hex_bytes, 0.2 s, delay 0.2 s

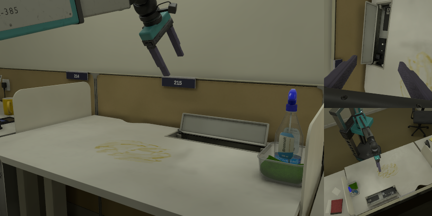R 39 40 1081, 40 80 45, -46 60 -65, 99. Camera 372, 0 18 98, 100 0 0

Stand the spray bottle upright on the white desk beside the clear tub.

98376F8977E17D19CD41F
